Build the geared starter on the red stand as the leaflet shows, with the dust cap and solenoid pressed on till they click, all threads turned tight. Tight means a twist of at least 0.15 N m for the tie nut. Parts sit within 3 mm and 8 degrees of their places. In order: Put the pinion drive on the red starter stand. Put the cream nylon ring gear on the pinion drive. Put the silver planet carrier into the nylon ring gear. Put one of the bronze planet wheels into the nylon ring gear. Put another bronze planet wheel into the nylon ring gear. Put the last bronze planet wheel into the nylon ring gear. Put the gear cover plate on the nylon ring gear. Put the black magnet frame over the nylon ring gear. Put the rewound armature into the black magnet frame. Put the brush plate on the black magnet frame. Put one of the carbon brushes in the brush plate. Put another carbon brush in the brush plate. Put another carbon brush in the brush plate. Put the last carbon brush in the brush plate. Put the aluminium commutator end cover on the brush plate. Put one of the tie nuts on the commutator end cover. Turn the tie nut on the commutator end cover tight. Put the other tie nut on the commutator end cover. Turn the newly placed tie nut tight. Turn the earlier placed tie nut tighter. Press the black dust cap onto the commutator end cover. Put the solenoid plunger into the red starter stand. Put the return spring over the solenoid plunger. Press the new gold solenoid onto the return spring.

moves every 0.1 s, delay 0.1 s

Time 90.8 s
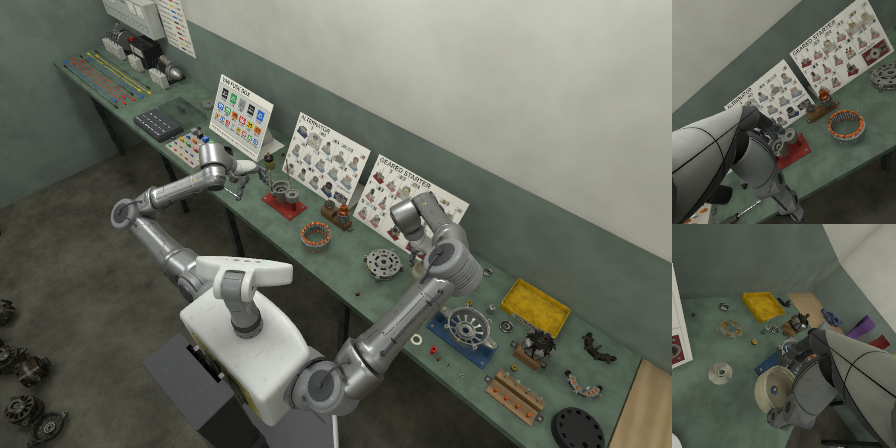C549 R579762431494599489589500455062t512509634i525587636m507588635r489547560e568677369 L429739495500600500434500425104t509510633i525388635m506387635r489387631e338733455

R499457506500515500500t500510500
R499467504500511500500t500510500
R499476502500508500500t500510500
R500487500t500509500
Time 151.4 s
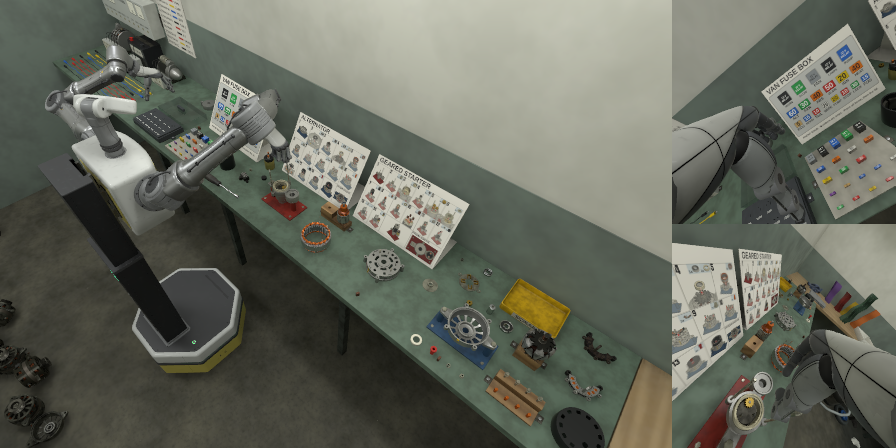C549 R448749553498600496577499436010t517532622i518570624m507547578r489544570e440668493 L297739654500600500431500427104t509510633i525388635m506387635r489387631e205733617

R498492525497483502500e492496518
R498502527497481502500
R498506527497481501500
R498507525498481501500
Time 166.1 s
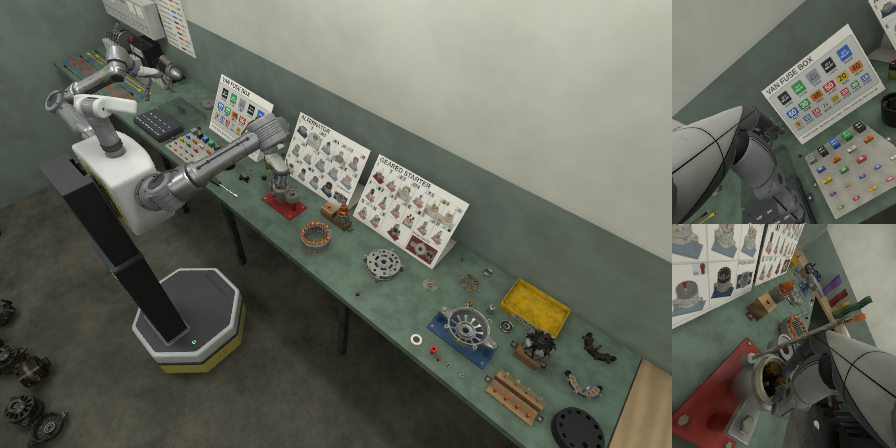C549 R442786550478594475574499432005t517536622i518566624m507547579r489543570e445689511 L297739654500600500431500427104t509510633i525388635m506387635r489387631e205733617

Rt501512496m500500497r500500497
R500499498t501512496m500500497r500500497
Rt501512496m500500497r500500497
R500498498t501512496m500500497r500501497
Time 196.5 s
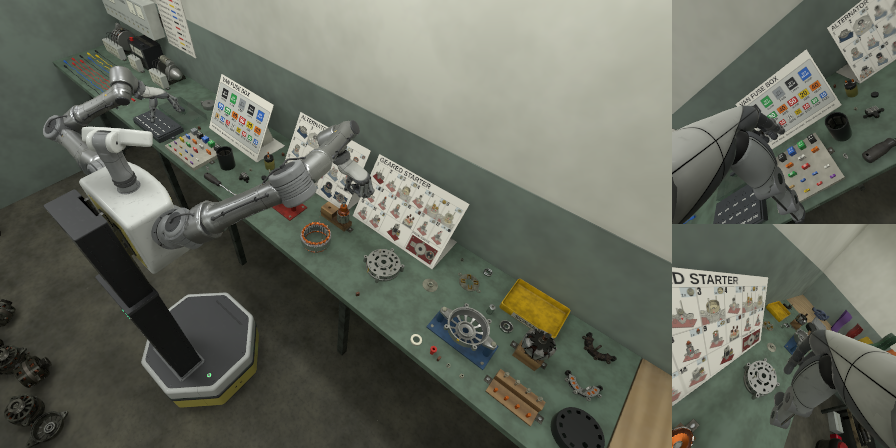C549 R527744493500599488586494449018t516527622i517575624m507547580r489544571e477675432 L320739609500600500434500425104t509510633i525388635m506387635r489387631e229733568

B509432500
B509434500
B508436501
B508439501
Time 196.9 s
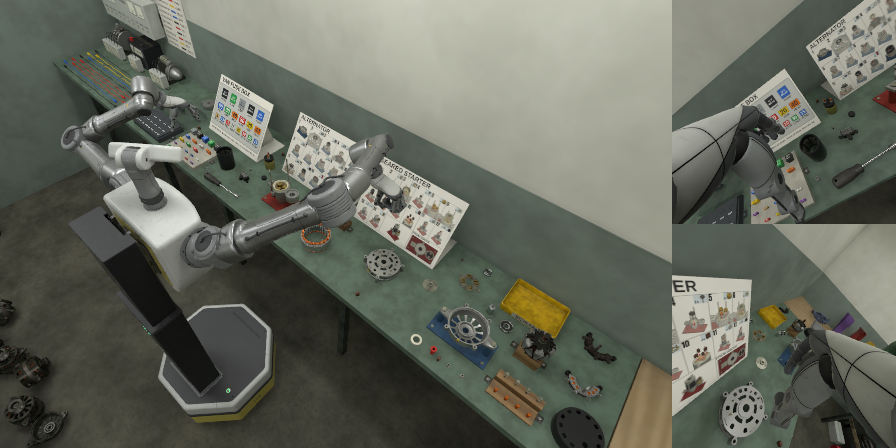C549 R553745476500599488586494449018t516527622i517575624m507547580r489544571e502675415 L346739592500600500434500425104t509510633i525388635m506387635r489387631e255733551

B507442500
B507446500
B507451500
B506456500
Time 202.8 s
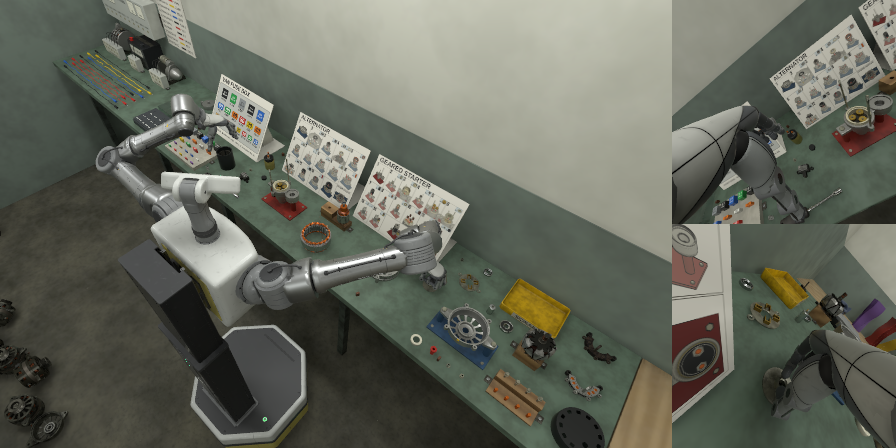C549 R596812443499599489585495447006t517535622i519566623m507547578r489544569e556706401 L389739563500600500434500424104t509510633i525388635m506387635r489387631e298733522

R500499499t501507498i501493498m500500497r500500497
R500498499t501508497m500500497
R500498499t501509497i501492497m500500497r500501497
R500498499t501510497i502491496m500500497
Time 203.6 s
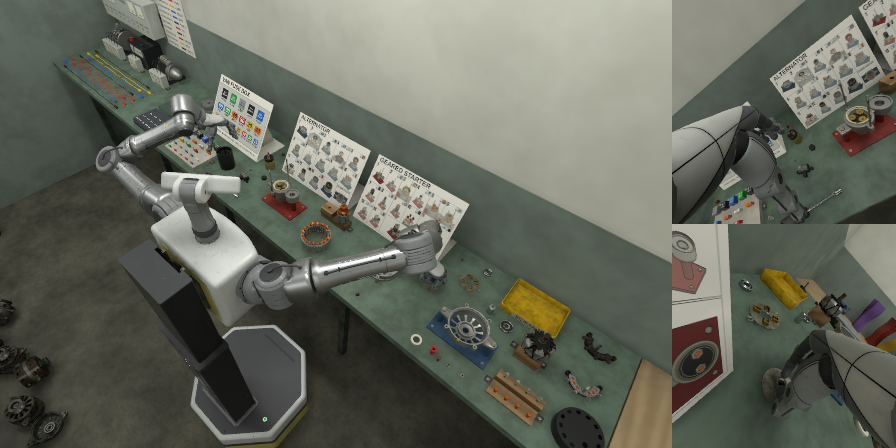C549 R596811443499599489585495447005t517536622i519566624m507548570r489545563e556705400 L389739563500600500434500424104t509510633i525388635m506387635r489387631e298733522

R500498499t501513496r500501498
Rt501513495i502487494m500500498
Rt501513495
Rt501513495
Rt501513495
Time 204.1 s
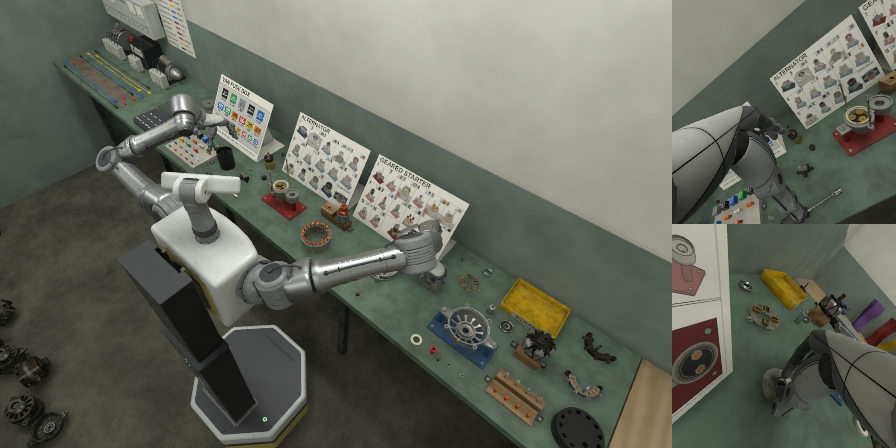C549 R596811443499599489585495447005t517536623i518566624m507548568r489546560e556705400 L389739563500600500434500424104t509510633i525388635m506387635r489387631e298733522

R500497499t501513495
R499485499t501513495e498491501
R498471499t501513495
R495459500500501500500t501513495
R491452500499503500500t501513495
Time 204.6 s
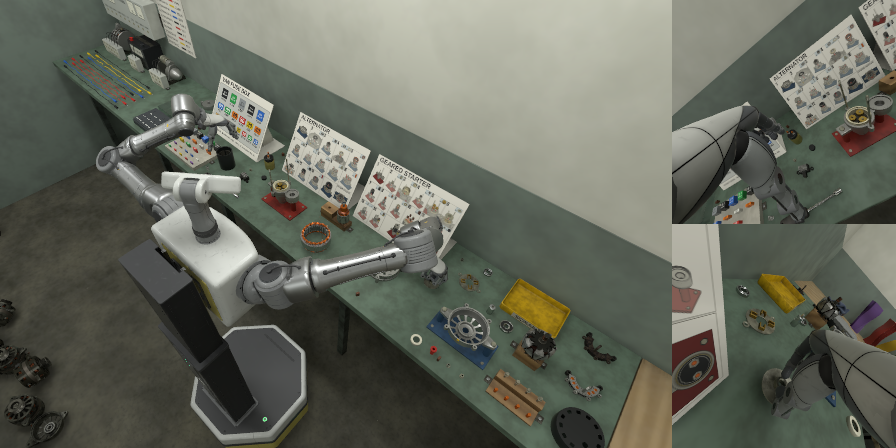C549 R596805444499599489585495447005t517536623i518566624m507548568r489546560e555700399 L389739563500600500434500424104t509510633i525388635m506387635r489387631e298733522

R486449501499504500500t501513495
R483449501500504500500t501513495
R482449501500504500500t501513495
R482449501499505500500t501513495e490476496
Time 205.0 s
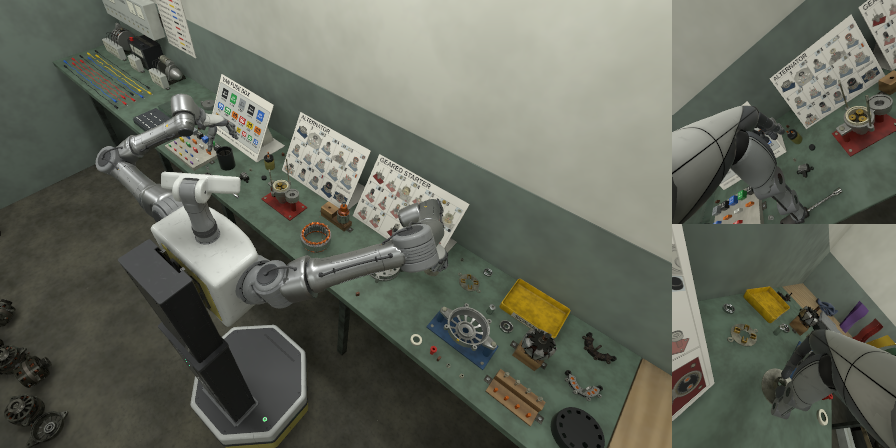C549 R591783444499599489582494443005t517536623i518566624m507548568r489546560e552689392 L389739563500600500434500424104t509510633i525388635m506387635r489387631e298733522

R482449501499505501500t501513495e489476498
R483450502499505501500t501513495
R484453501499504500500t501513495
R485457501499504500500t501513495
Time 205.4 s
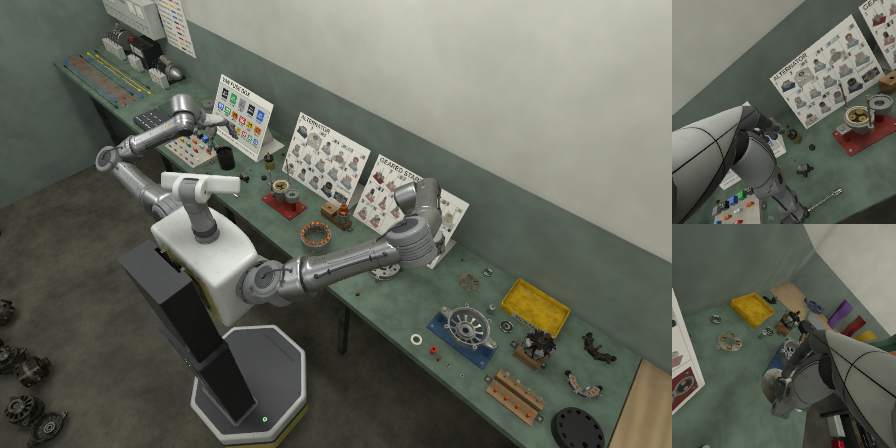C549 R583761445499599489578494437005t517536623i518566624m507548568r489546560e547678389 L388739563500600500434500424104t509510633i525388635m506387635r489387631e298733522

R488466500t500513495
R492476500500502501500t500513495
R496487500t500513495
R499496499499501500500t500513495
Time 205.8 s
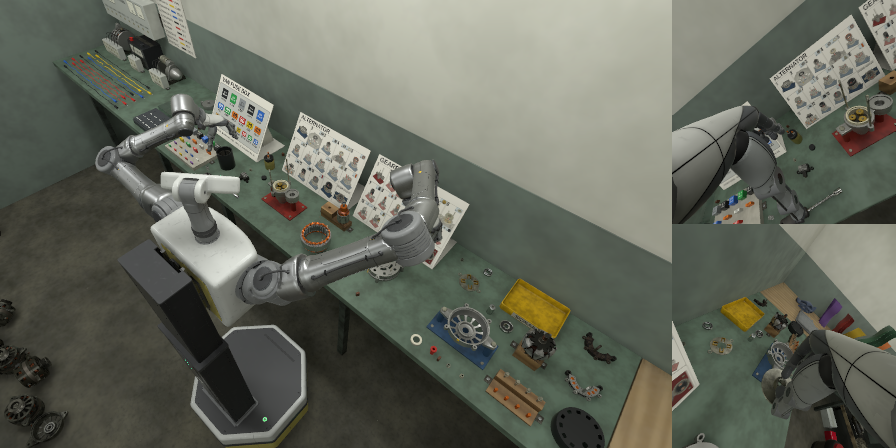C549 R578746446498599489575494434005t517536623i518566624m507548568r489546560e544673387 L388739563500600500434500424104t509510633i525388635m506387635r489387631e298733522

Rt500513495
Rt500513495
Rt500513495
Rt500513495 B500503500
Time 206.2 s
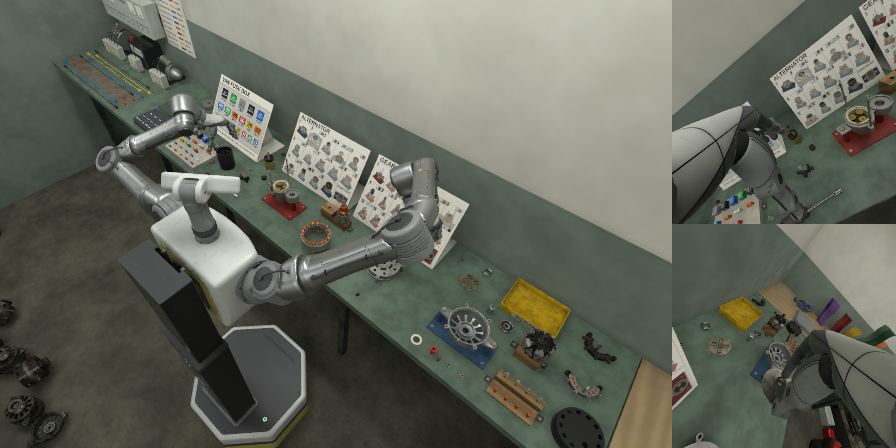C549 R577745446498599488574493434005t517536623i518566624m507548568r489546560e544673387 L389739563500600500434500424104t509510633i525388635m506387635r489387631e298733522

Rt500513495 B500509500
Rt500513495 B499516500
Rt500513495 B499522500
R496497501t500513495 B499528500
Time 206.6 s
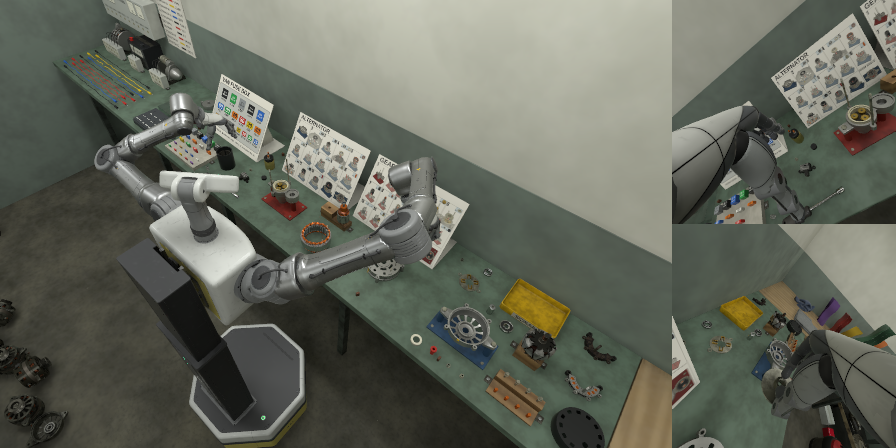C549 R575746448498599488574494434005t517536623i518566624m507548568r489546560e541673390 L386738565500600500434500424104t509510633i525388635m506387635r489387631e295733525

Rt500513495 B499534500
Rt500513495 B498539499
Rt500513495 B498544499
Rt500513495 B498549500
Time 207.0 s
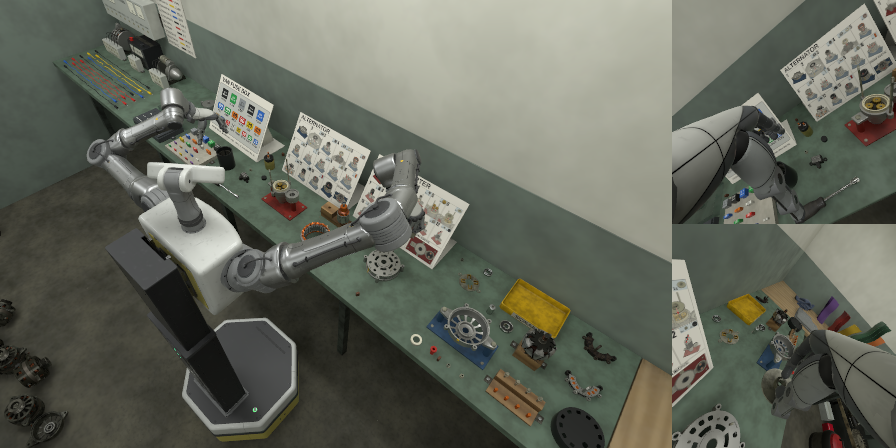C549 R563745457498599488574494433005t517536623i518566624m507548568r489546560e530673399 L375739575500600500434500425104t509510633i525388635m506387635r489387631e284733534

Rt500513495 B498553500
Rt500513495 B497558499
Rt500513495 B497562499
Rt500513495 B497565500
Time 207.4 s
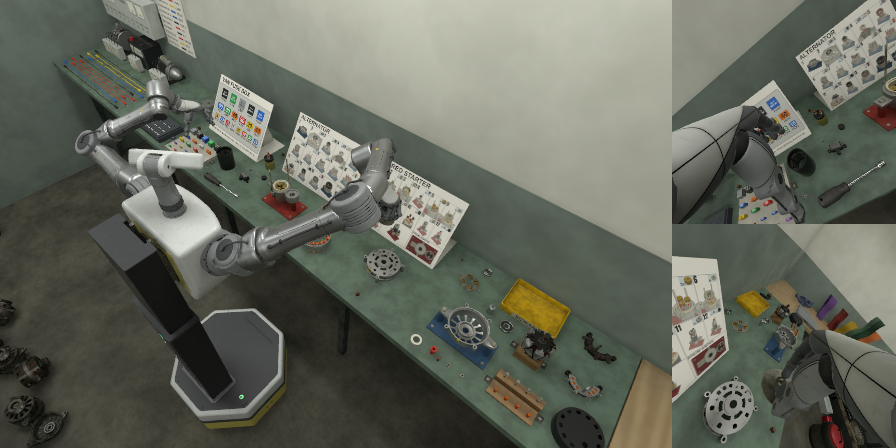C549 R545745471498599488574494433005t517536623i518566624m507548568r489546560e512673413 L357739589500600500434500425104t509510633i525388635m506387635r489387631e266733548

Rt500513495 B497567500
Rt500513495 B497568499
Rt500513495 B497569499
Rt500513495 B497571500
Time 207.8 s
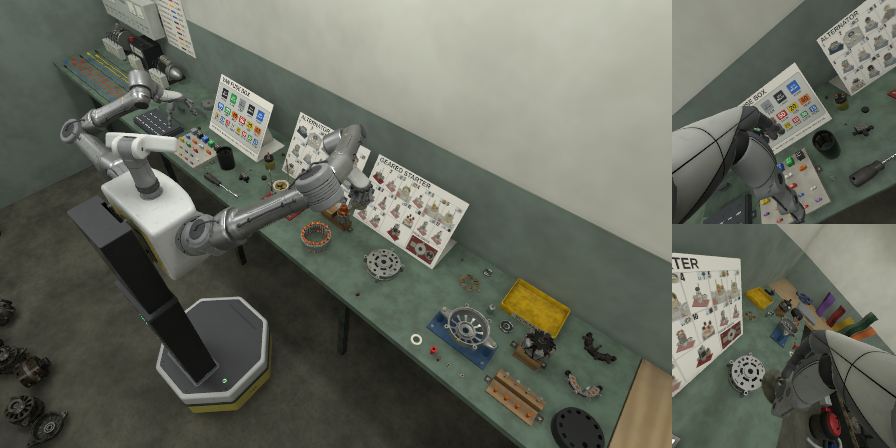C549 R522745489498599488574493433005t517536623i518566624m507548568r489546560e489673431 L334739608500600500434500425104t509510633i525388635m506387635r489387631e243733567

Rt500513495 B497571500
Rt500513495 B497570500
Rt500513495 B497569499
Rt500513495 B497568499
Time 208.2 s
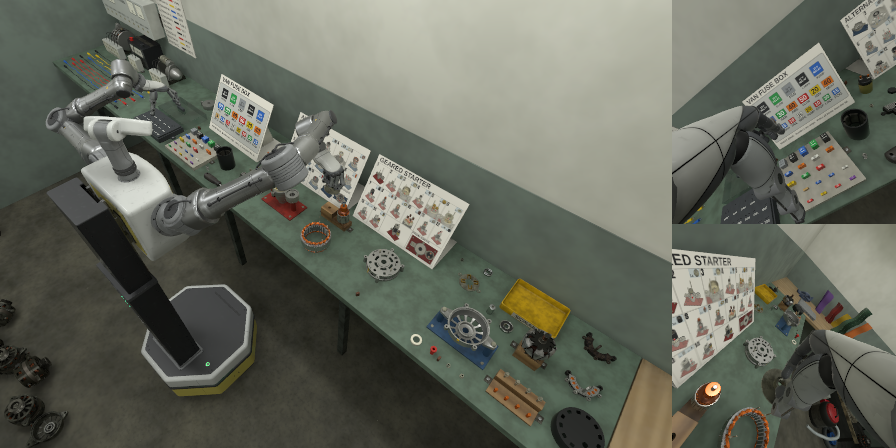C549 R498745509498599488574493433005t517536623i518566624m507548568r489546560e464673450 L309739627500600500434500425104t509510633i525388635m506387635r489387631e219733586

Rt500513495 B497565499
Rt500513495 B498562500
Rt500513495 B498559500
Rt499513495 B497555500
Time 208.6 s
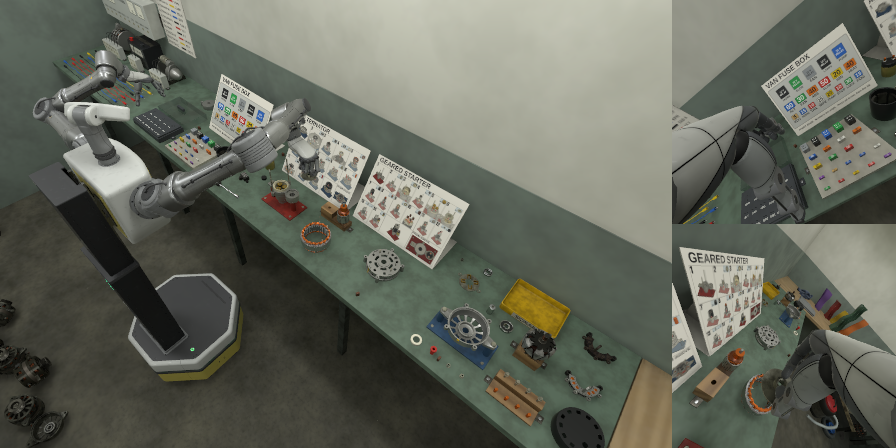C549 R473745529498599488574493433005t517536623i518566624m507548568r489546560e437673472 L285739648500600500434500425104t509510633i525388635m506387635r489387631e191733609

Rt499513495 B497551500
Rt499513495 B498546499
Rt499513495 B499541499
Rt499513495 B499536500
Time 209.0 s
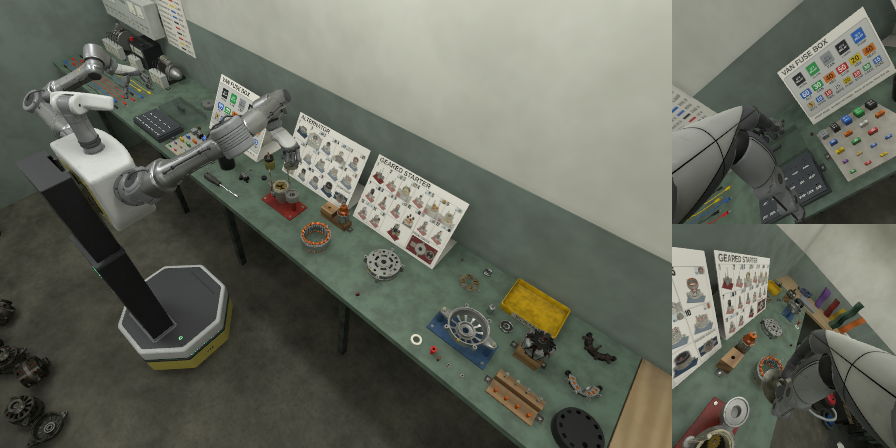C549 R457745541498599488574493433005t517536623i518566624m507548568r489546560e424673482 L269739660500600500434500425104t509510633i525388635m506387635r489387631e179733619

Rt499513495 B499530500
Rt499513495 B499524500
Rt499513495 B499518500
Rt499513495 B499512500
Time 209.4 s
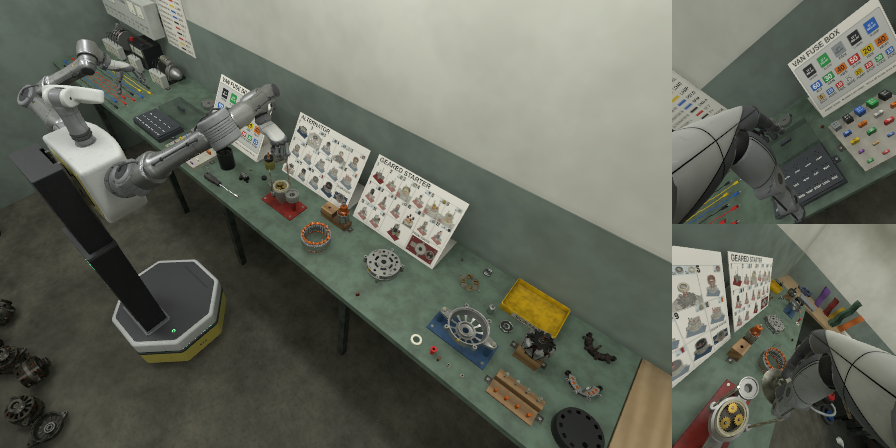C549 R447745550498599488574493433005t517536623i518566624m507548568r489546560e413673491 L259739669500600500434500425104t509510633i525388635m506387635r489387631e168733628

Rt499513495
Rt499513495
Rt499513495
Rt499513495
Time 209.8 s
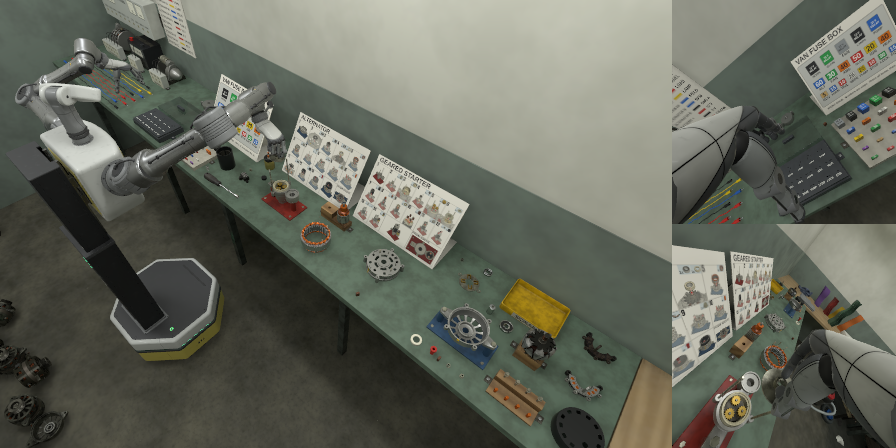C549 R444745551498599488574493433005t517536623i518566624m507548568r489546560e411673493 L257739670500600500434500425104t509510633i525388635m506387635r489387631e166733630

Rt499513495
Rt499513495
Rt499513495
Rt499513495
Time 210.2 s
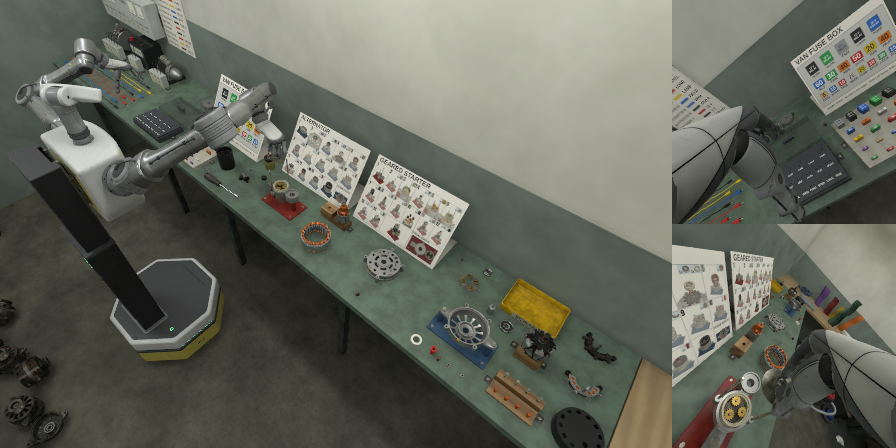C549 R444745551498599488574493433005t517536623i518566624m507548568r489546560e411673493 L257739670500600500434500425104t509510633i525388635m506387635r489387631e166733630

Rt499513495
Rt499513495
Rt499513495
R498508500t499513495
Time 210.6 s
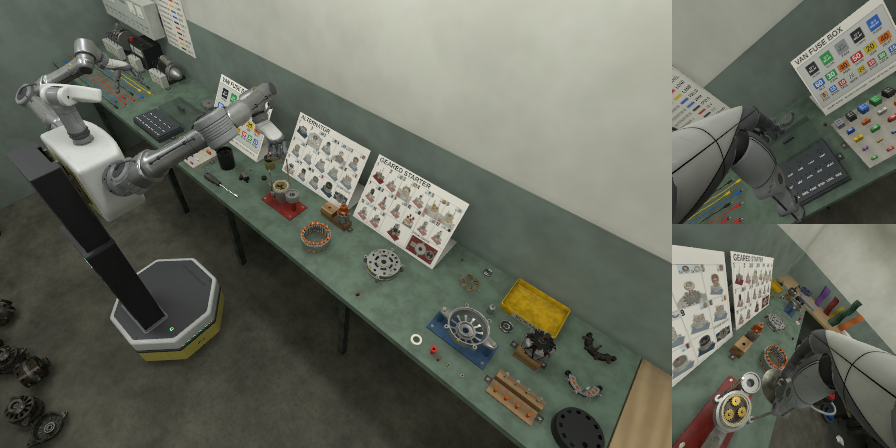C549 R445745551498599488574493433005t517536623i518566624m507548568r489546560e411673493 L257739670500600500434500425104t509510633i525388635m506387635r489387631e166733630

R497520502501501500500t499513495
R498529502t499513495
R499534500t499513495
R500537499t499513495
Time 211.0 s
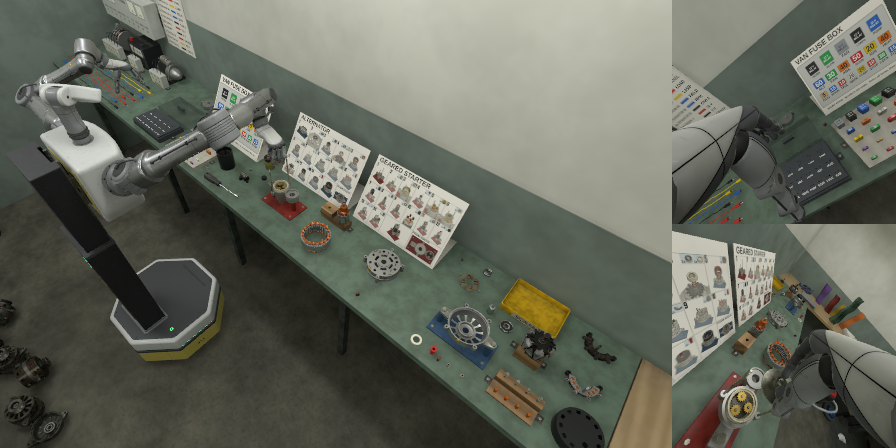C549 R444753552498599488573494432005t517536623i518566624m507548568r489547560e413676495 L257739670500600500434500425104t509510633i525388635m506387635r489387631e166733630

R500537498t499513495
R500536498t499513495
R499534499t499513495e505513513
R499529499t499513495
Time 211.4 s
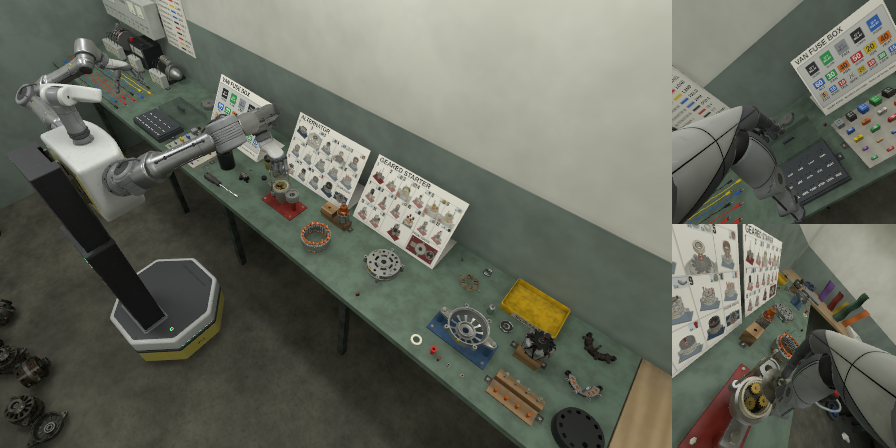C549 R444772552498599488573494432005t517536623i518566624m507548568r489547560e416684501 L257739670500600500434500425104t509510633i525388635m506387635r489387631e166733630

R500522499t499513495
R500512498t499513495
R500504498t498513495
Rt498513495
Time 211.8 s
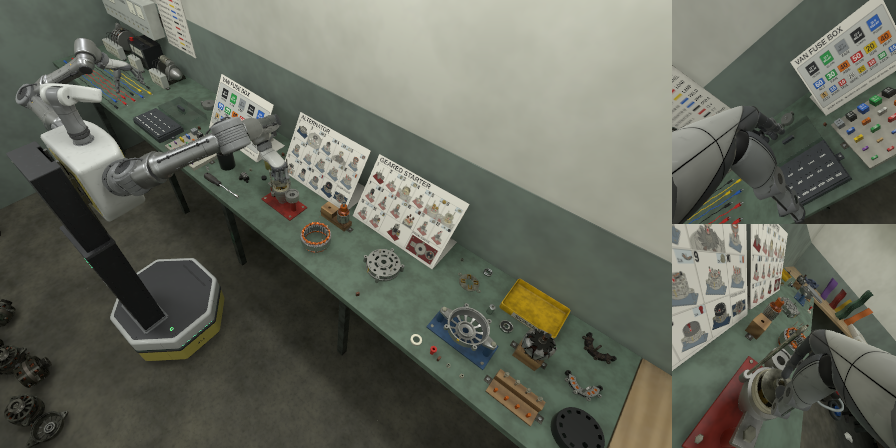C549 R444780552498599488573494432005t517536623i518566624m507548568r489547560e417687502 L257739670500600500434500425104t509510633i525388635m506387635r489387631e166733630

Rt498513495
Rt498513495
Rt498513495
Rt498513495
R499500499502500498500t498513495
R499502499504500497500t498513494
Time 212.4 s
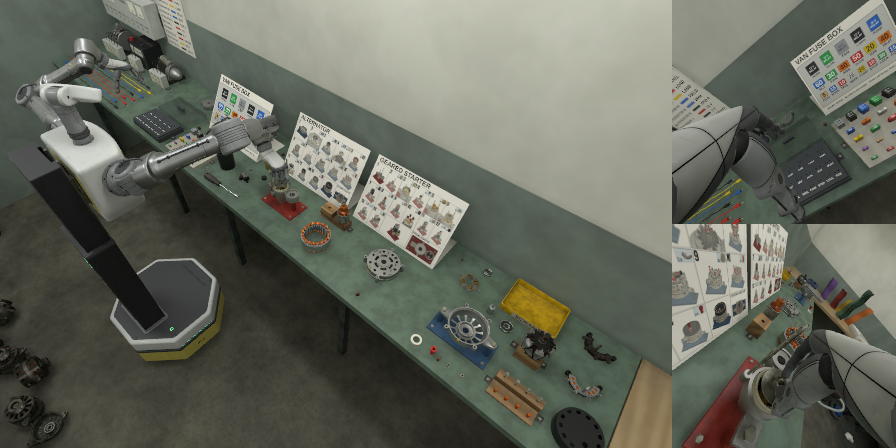C549 R444780552498599489573494432005t517536623i518566624m507548568r489546560e417687502 L257739670500600500434500425104t509510633i525388635m506387635r489387631e166733630

R499503499503500497500t498513494
R499503499t498513495
R500503499t498513495
R500504499501500500500t498513495
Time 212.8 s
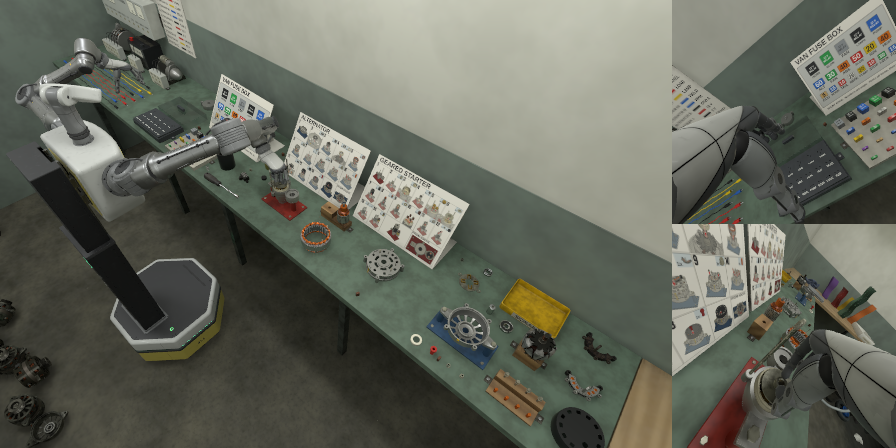C549 R444782552502600492573493432005t517536622i518566625m507548568r489547560e418687502 L257739670500600500434500425104t509510633i525388635m506387635r489387631e166733630

R500504498t498513495
R500503498t498513495
Rt498513495
Rt498513495
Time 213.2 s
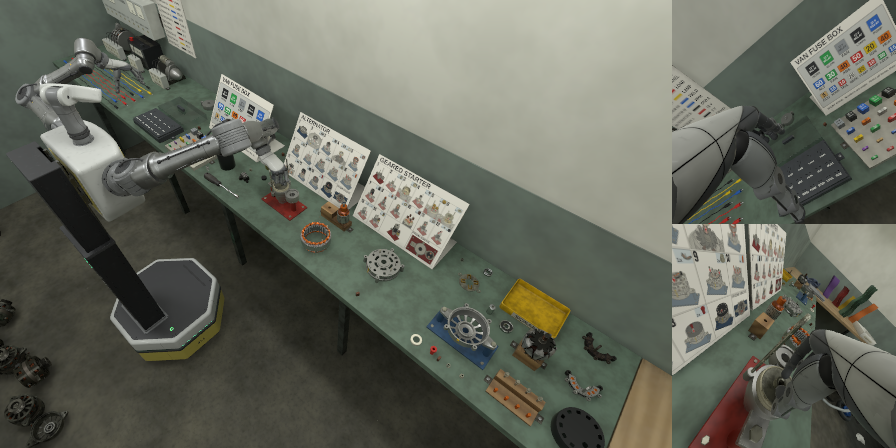C549 R444784552502600493573494432005t517536622i518565624m507548568r489546560e418688502 L257739670500600500434500425104t509510633i525388635m506387635r489387631e166733630

Rt498513495
Rt498513495
Rt499508497i502492497
Rt500501500i500499500
Rt500499500i500501500
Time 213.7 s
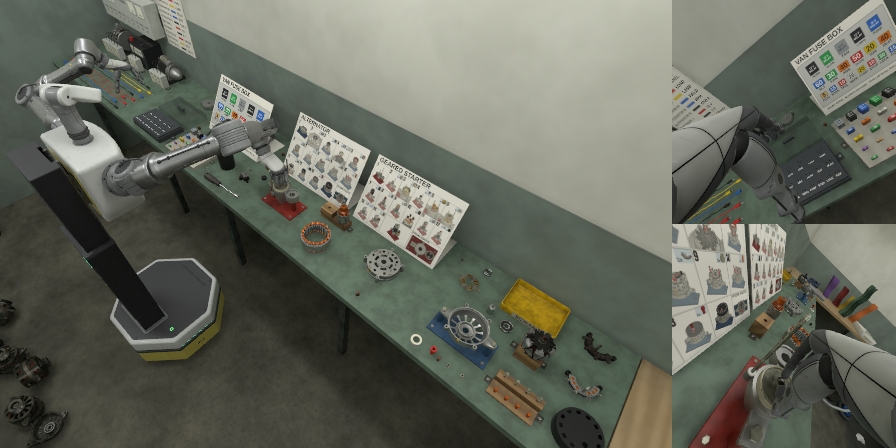C549 R444783552502600493573494432005t517536622i519565624m507548568r489547560e418688502 L257739670500600500434500425104t509510633i525388635m506387635r489387631e166733630

hold
Rt500498500i500502500
Rt499497500i499503500m500499504r500499503
Rt500498500m500499506r500499506
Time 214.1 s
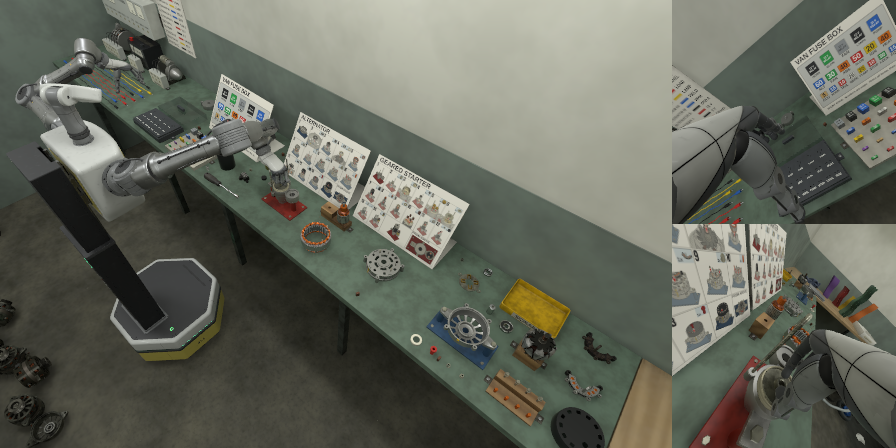C549 R444784553502600493573494432007t517535622i518566624m507548568r489546560e418688502 L257739670500600500434500425104t509510633i525388635m506387635r489387631e166733630

Rm500500506r500499506
Rm500500507r500499506
Rm500500506r500498505
Ri500500499m500500502
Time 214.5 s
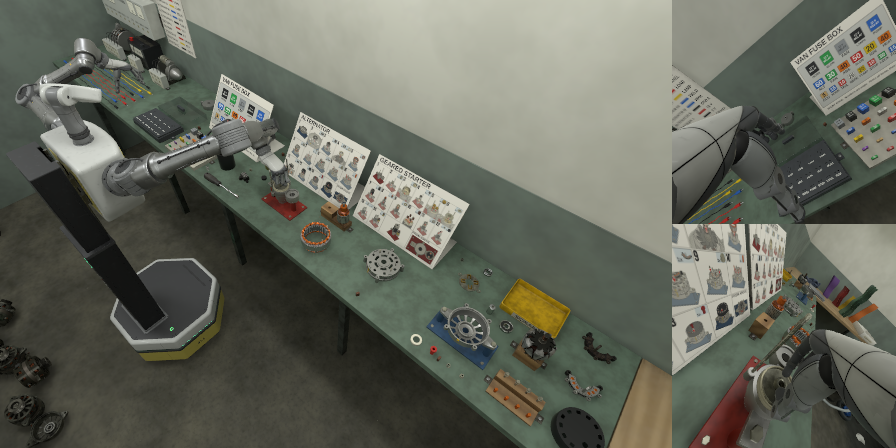C549 R444784552502600493573494432009t517533622i518569624m507547576r489545568e418688502 L257739670500600500434500425104t509510633i525388635m506387635r489387631e166733630

Rm500500502
Rr500500501
Rt500498500i500502500
Rt499495500i499505500m499500501
hold
Rm500500501
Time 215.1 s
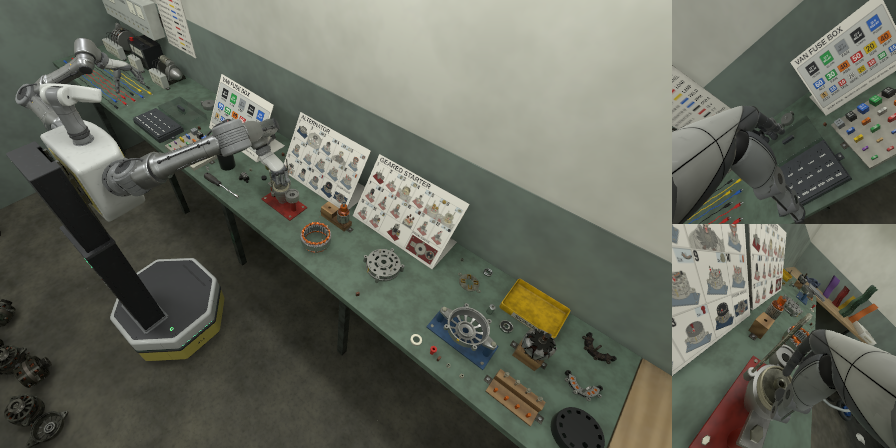C549 R444784552502600493573494432012t516531622i518571624m507547579r489543571e418688502 L257739670500600500434500425104t509510633i525388635m506387635r489387631e166733630

hold
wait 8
R499500499
R499501500t500503500i500497500
Rt501506500i501495500
